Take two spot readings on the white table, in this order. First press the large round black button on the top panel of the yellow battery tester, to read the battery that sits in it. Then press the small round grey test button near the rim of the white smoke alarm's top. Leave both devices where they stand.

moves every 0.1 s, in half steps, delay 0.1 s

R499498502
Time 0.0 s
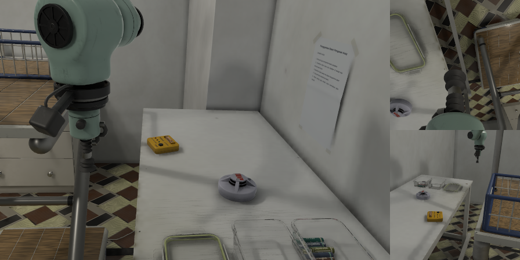C522 R466560354500600500401500488040e413445396

Re493498489
R497498501e483496476
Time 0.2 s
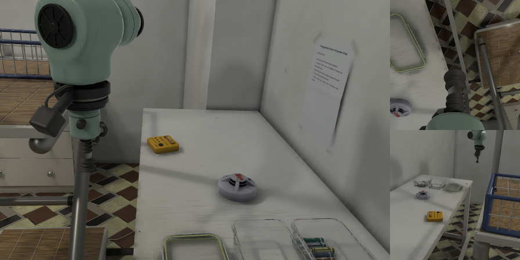C522 R467560354500600500401500488040e414445396

Re475496465
Re474498462
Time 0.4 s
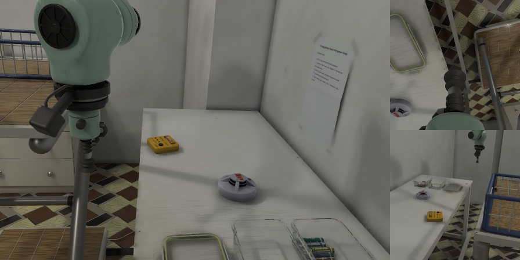C522 R466560354500600500401500488040e412445393

Re474500462
R500500513e479498473
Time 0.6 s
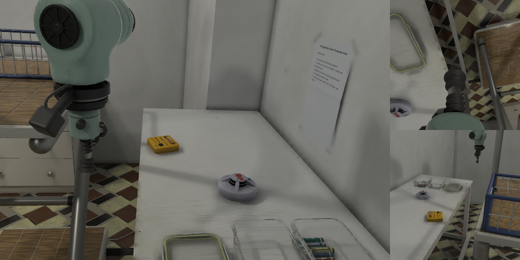C522 R466560354500600500401500488040e409445389

R503504537498500499500e496496501
R505508563
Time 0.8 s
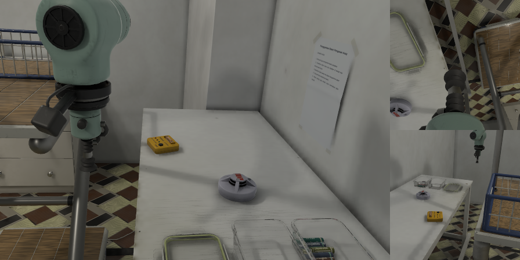C522 R467561356500600500401500488040e407445386

R508512587496500501500
R511514598
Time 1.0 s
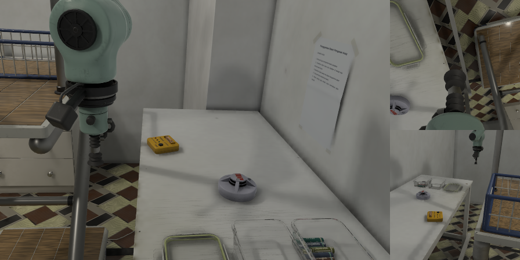C522 R467562363500600499401500488040e408444389

R510516602496500499500
R510516602496500499500
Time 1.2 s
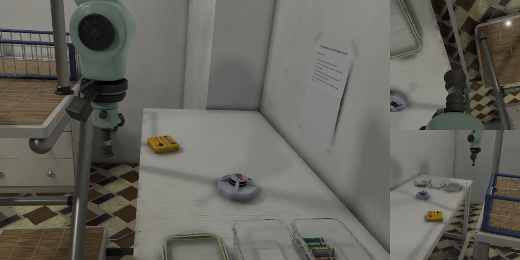C522 R469564374500600497401499488040e410443395

R510516602496500501500
R510518602
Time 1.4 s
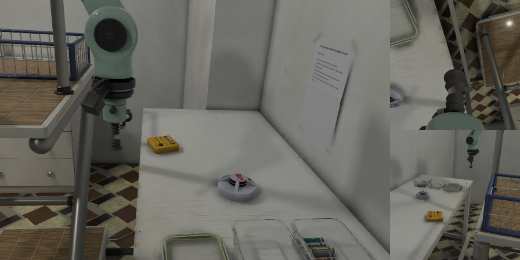C522 R470566386500600496401499488040e413443403

R510520602497500501500
R510520602496500501500
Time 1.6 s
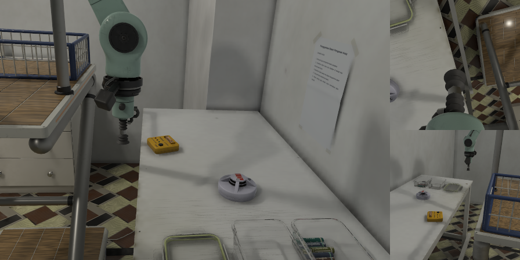C522 R471568394499600495401499488040e416443410

R510520602
R510518602496500499500e518512562
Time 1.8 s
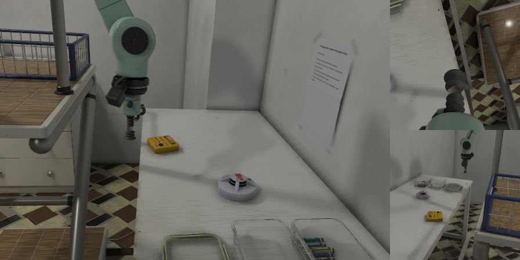C522 R473571408499600493401498488040e418444417

R510520600496500499500
R509522599496500501500
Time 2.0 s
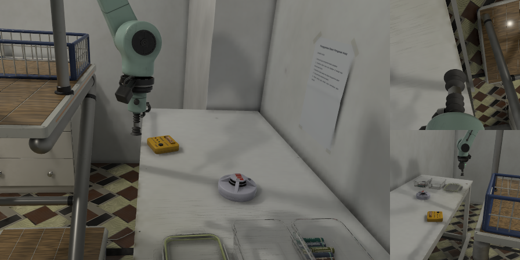C522 R474573419499600491401498488040e420445425

R510522600
R510522600496500499500
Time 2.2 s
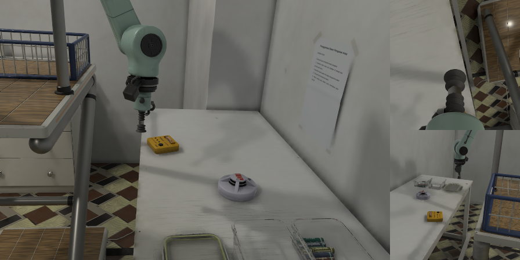C522 R475576430499599490401497488040e423447432

R509524599496500499500e517526552
R510526600496500501500e521528527
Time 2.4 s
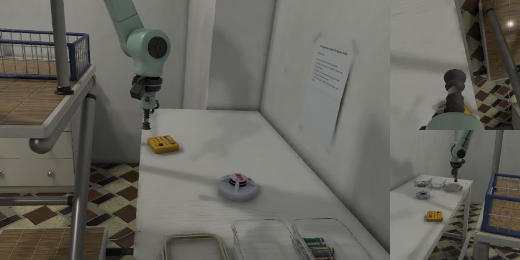C522 R476579441499599488401497488040e424450440

R511526598e526532519
R509528599498500499500e528536517
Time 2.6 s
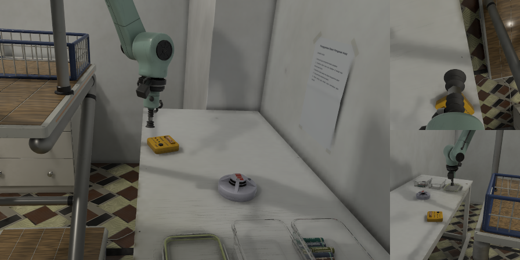C522 R478582452498599487401497488040e427453443

R509530597496500499500e526540531
R510532595e520544557
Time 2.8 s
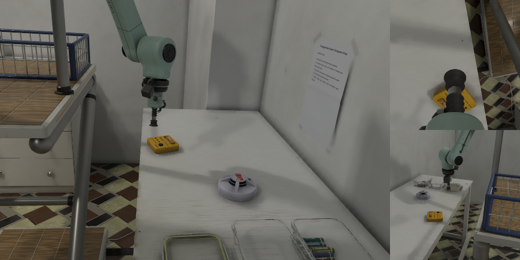C522 R479585463498599486401497488040e430457445

R510536595497500501500
R508538587496500501500
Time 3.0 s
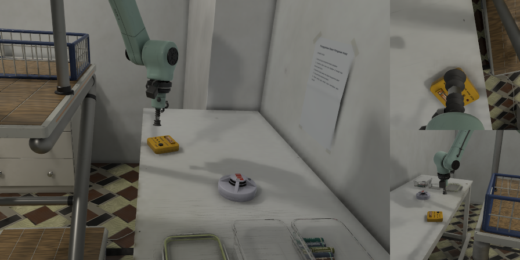C522 R480589473498599485401496488040e432462451

R506538567
R503530545
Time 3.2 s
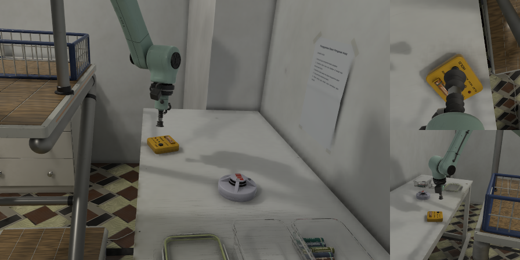C522 R481592480498599483401496489040e434468458

R500514521
hold
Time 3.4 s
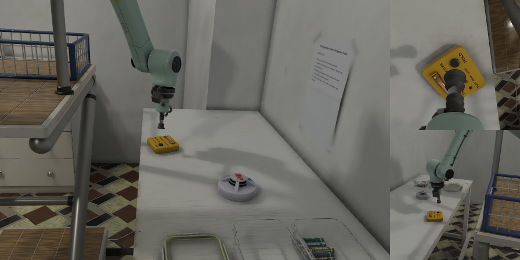C522 R482597486498598483401496489040e435472462

hold
hold
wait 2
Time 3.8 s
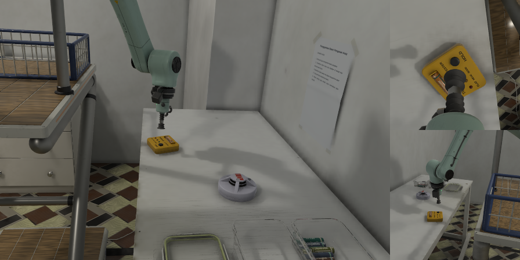C522 R482597486498599483401496488040e435472463

hold
hold
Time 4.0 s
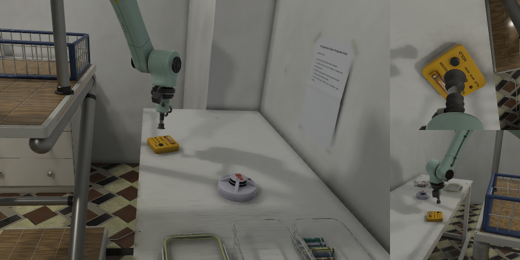C522 R482597486498599483401496488040e435472463

R497520497
R497542495
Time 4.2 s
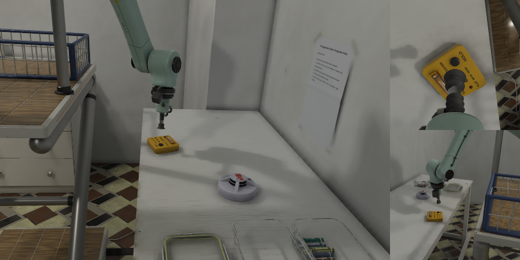C522 R482597486498599483401496488040e435472463

R497546495498498499500
R497540495
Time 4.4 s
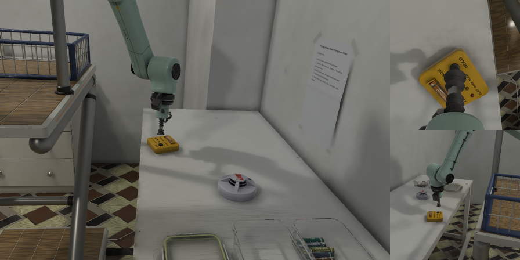C522 R481603485498598483401496488040e436475464

R497534495
R497528495
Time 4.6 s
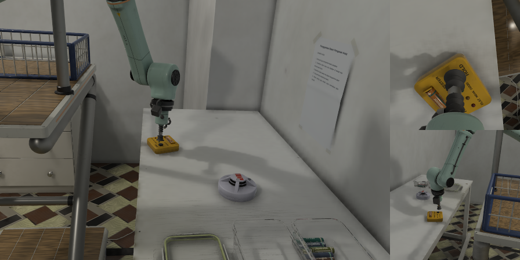C522 R481606485498598482401496488040e437479465

R497522497
R498516499
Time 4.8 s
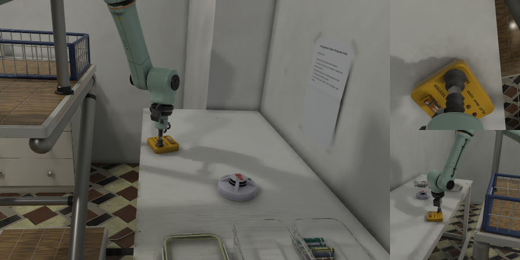C522 R481610484498598482401496488040e438481466

R498508499
hold
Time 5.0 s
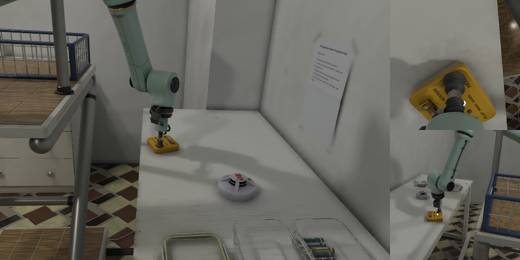C522 R481611484498598482401496488040e438482467

hold
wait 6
R499486502
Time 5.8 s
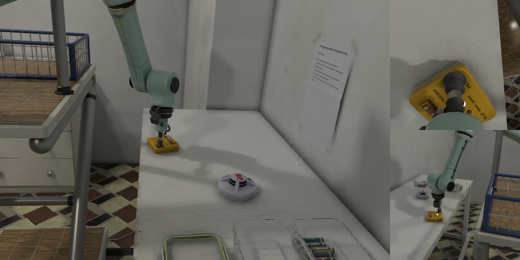C522 R481611484498598482401496488040e438482467

R502468501e497478484
R516452490503500497500
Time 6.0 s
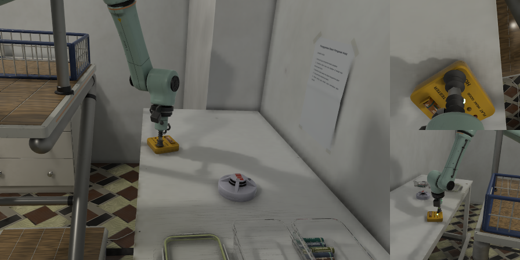C522 R481610484498598482401496488040e438481466

R535440475508500494500
R552442460509500492500
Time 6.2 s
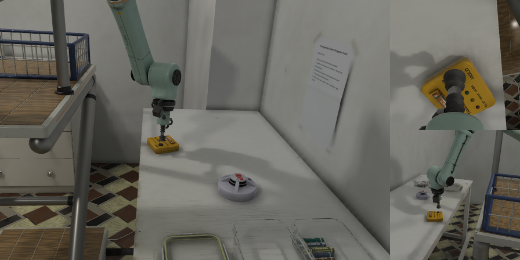C522 R484604482500599484401498488040e438478463

R566450450509500492500
R574458444509500492500
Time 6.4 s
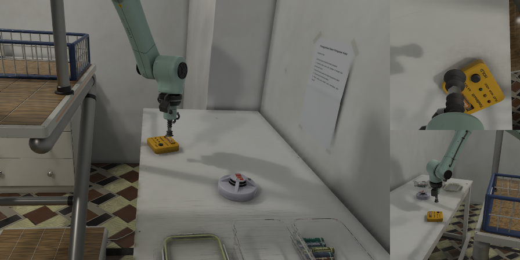C522 R491598477503599488401501487040e438474458

R577468441509500490500
R579478441509500490500
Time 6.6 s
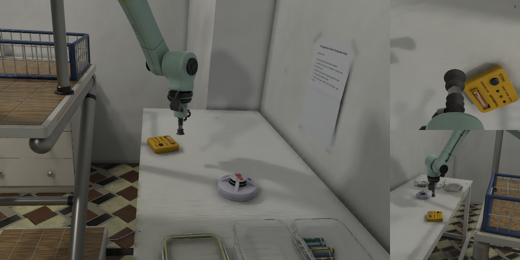C522 R499594471506599491401505488040e439473451

R579484441511500491500e524522430
R582488440511500491500e525530428
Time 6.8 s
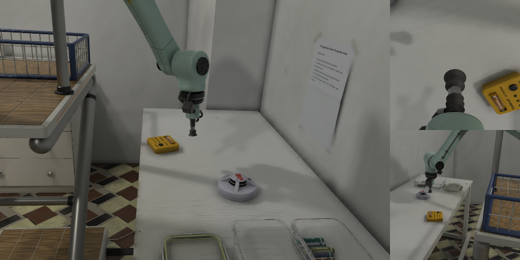C522 R508592465509599495401509488040e441474444

R582492440509500490500e524536436
R581498442509498492500
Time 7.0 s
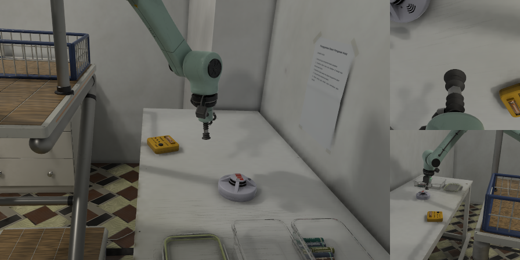C522 R518591458512599499401512488040e444477436

R581504442509498490500
R583512444509500490500
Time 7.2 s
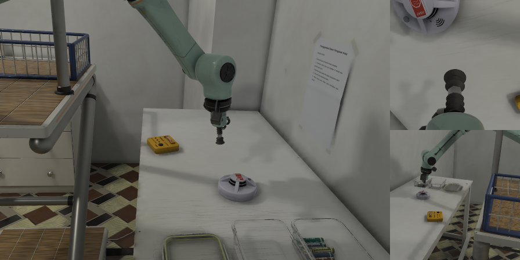C522 R527591451515599503402515488040e447482429

R579518449509500490500
R563526459509500492500
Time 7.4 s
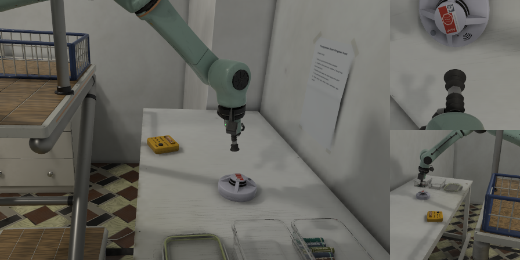C522 R534592446518598505402518488040e449490424

R544528474506500494500
R522518490
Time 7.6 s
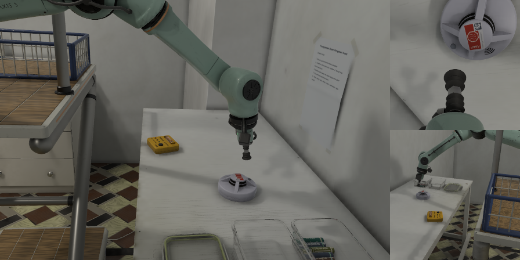C522 R543596441521597509403521489040e452498421

R505504497
hold
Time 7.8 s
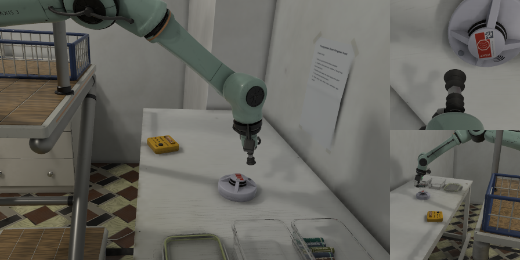C522 R545598440522597510403523490040e453503420

hold
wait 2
R499496504
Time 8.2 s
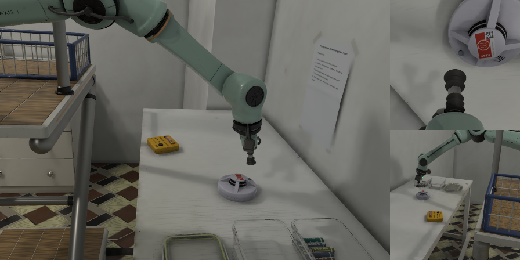C522 R545598440522597510403523490040e452503420

hold
hold
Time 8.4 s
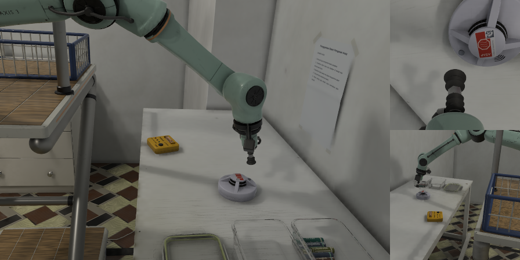C522 R545597440522597510403523489040e452503420

R497498501
hold
R499500502
R501516503
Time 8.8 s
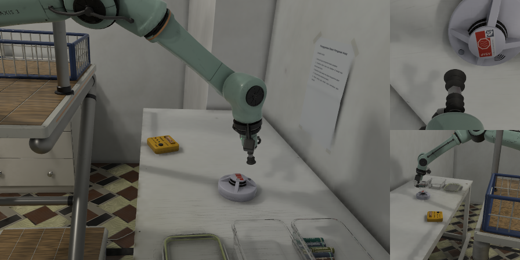C522 R545598440522597510403523489040e453503420

R505534504
R507538504
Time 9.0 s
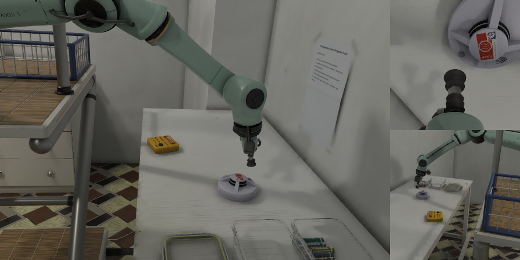C522 R545601440522597510403523490040e453504421

R507534504501498498500
R505530504
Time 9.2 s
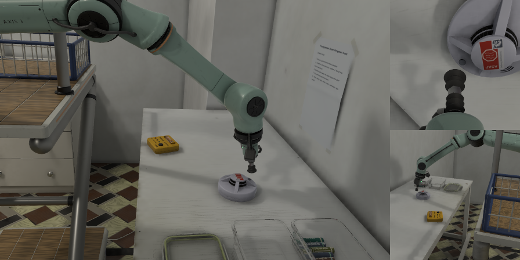C522 R547605441522597510403523489040e454509422

R503526503
R503520505
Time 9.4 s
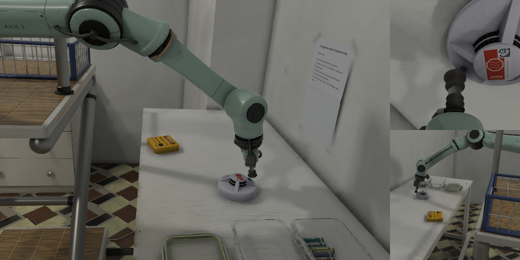C522 R547607441522597510403523489040e454513423

R503514503
R499510502
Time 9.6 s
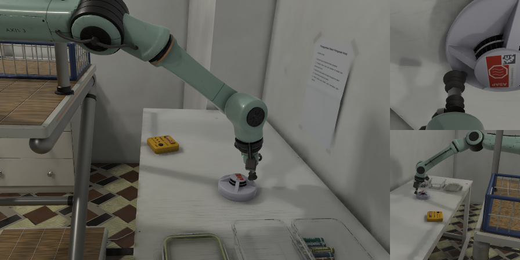C522 R548610441522597510403523489040e454516423

hold
hold
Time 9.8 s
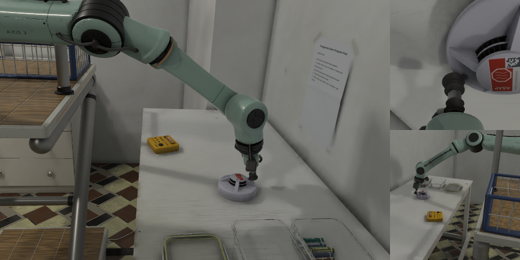C522 R548611441522597510403524489040e454517424

hold
hold
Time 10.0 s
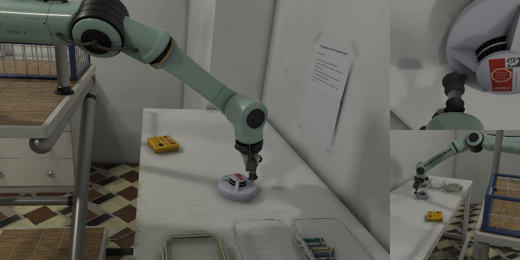C522 R548611441522597510403523489040e454517424

hold
hold
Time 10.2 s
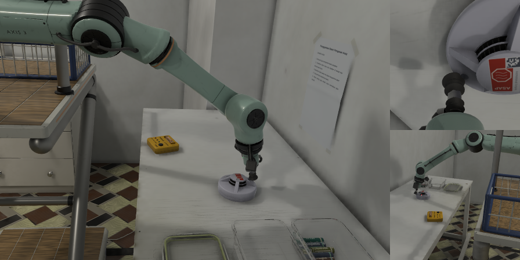C522 R548611441522597510403523489040e454517424

hold
hold
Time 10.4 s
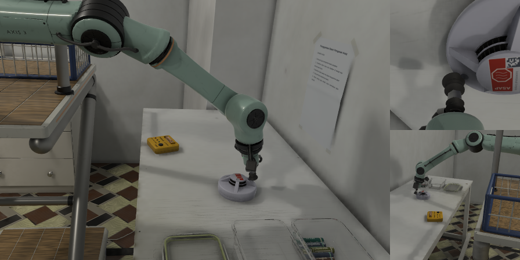C522 R548611441522597510403523489040e454517424

R496484499
R494466498
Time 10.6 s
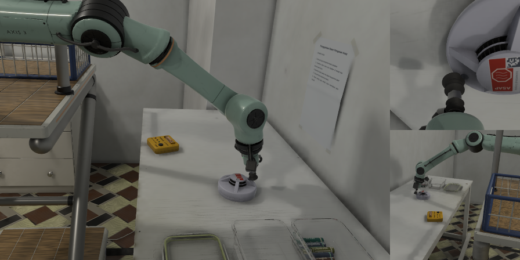C522 R548611441522597510403523489040e454517424

R490442497e495446484
R487420496e490428478
